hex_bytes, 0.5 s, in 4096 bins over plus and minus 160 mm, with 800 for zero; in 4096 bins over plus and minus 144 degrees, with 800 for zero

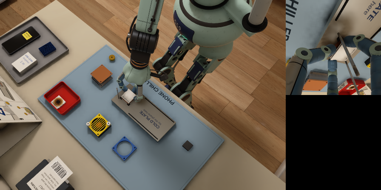R -40 842 450, -16 98 -15, -67 -22 -71, 24, tips 0 -3 144, 26 12 146, -25 12 146. Base. Camera 888, -1 89 46, 100 1 0

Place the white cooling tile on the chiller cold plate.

80380682C800800800EFA800800800800800800800800800800800800
